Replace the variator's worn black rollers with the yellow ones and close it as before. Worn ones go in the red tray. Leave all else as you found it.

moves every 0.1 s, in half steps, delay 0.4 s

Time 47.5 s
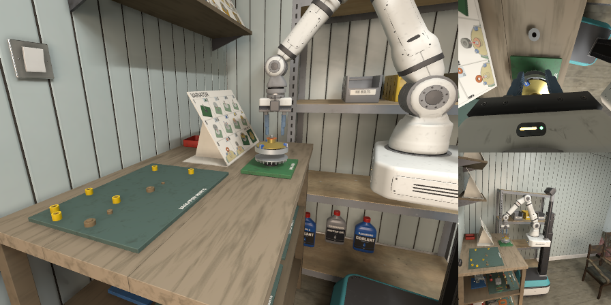C515 R541542465500600500595500469044e605419443

R493520483
R498520495
R502512501500500500500
hold
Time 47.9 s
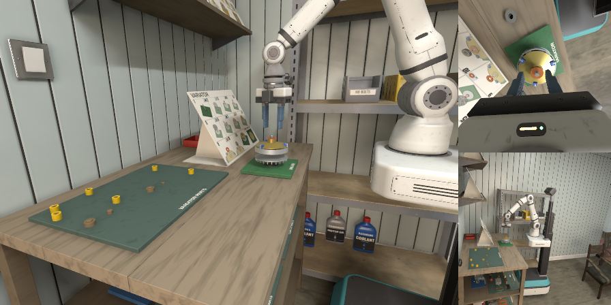C515 R537535451500600500574500432044e607418437

R500500500
hold
hold
hold
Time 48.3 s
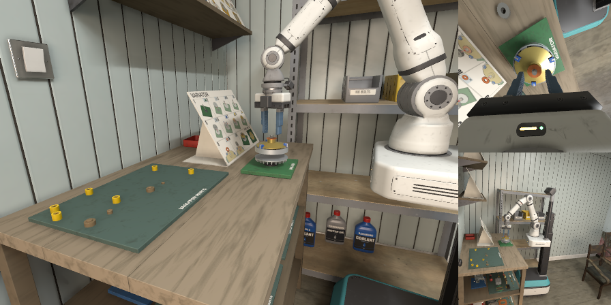C515 R536539449500600500572500430044e604419437

R502512501
R500524500
R500524500
R500516500
hold
R500502500
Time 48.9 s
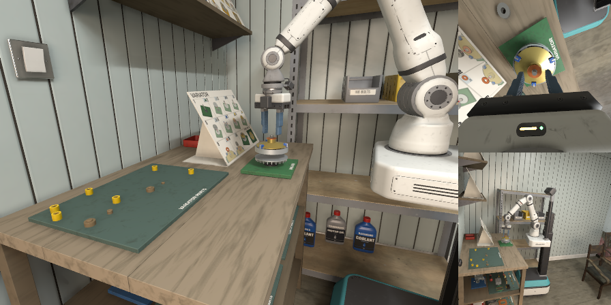C515 R536540449500600500572500430044e603419437

R500500500500500500485
hold
hold
hold
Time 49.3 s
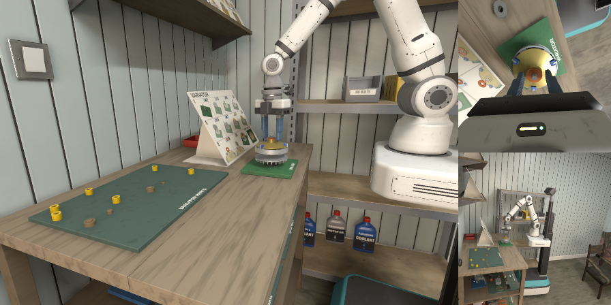C515 R536543449500600500572500430044e601420437

hold
hold
hold
R500500500500500500495
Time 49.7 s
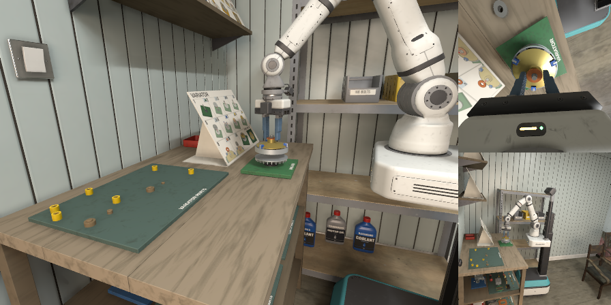C515 R536543449500600500572500430035e601420437

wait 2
R500490500
R499480502
R499474508
R498478518500502500500
R495490545500508500500
R492506573500518500500
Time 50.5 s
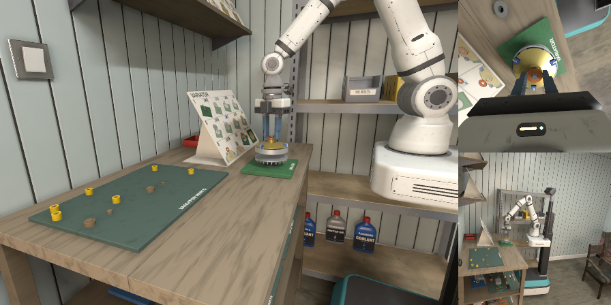C515 R536542449500600500572500430033e601420437

R489522600500530500500
R487538612502540501500
R488560608502544501500
R491578594502542501500
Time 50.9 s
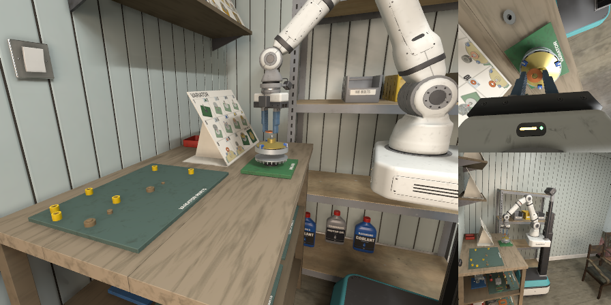C515 R535539456500600500568500427033e603419439

R493586565502536501500
R496584537502528501500
R499568516502518501500
R500552506
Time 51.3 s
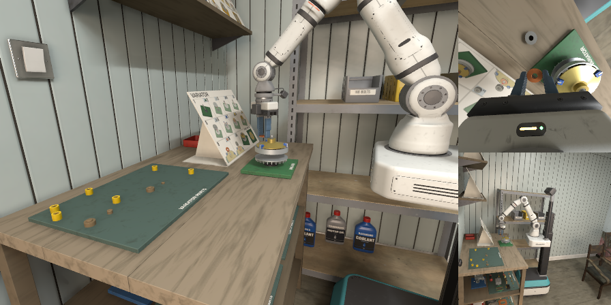C515 R533549479500600499544499410033e595425450

R502534501500502500500
R501522498
R501510498
hold
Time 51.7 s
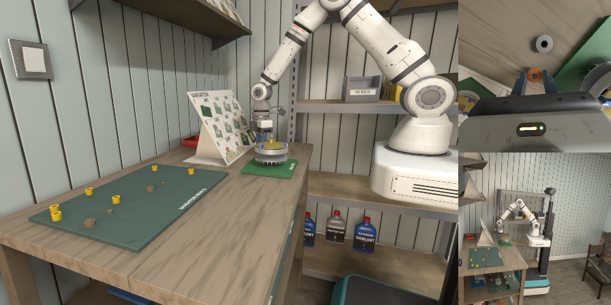C515 R532565487500600500528500404033e585435459

hold
R500502500500500500513
hold
hold
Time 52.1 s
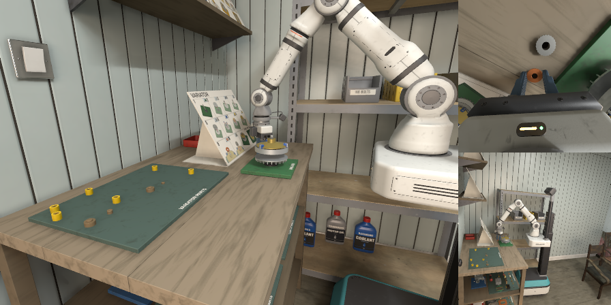C515 R532569487500600500527500404033e583438461

R501502498
hold
hold
hold
hold
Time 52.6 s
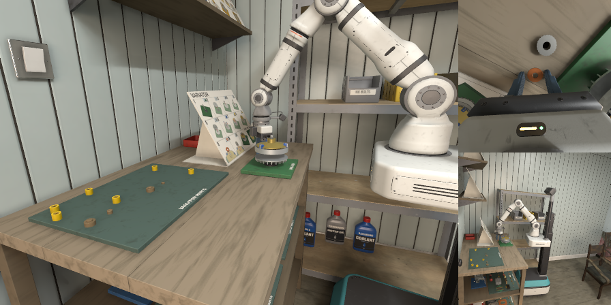C515 R532569487500600500527500404045e583438461

hold
R500492500
R501478498500500500496
R501454496500496500500
R501434490500492500500
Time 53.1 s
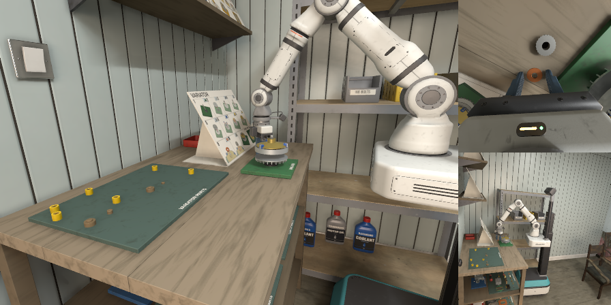C515 R532569487500600500527500404046e583438461

R502416475500484500500
R505408455498476499500
R506414432498472499500
R508428414501470498500
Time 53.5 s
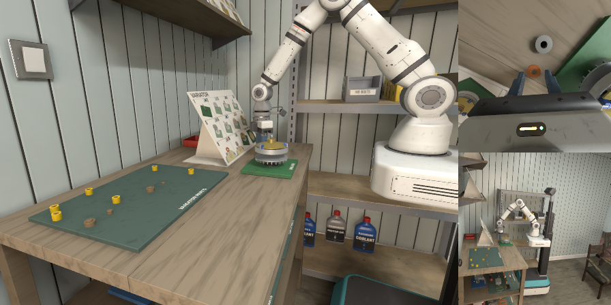C515 R532562486500600500529500404042e585435459

R511446405501472498500
R511460405500474500500
R510474417498480499500
R507486430498486499500
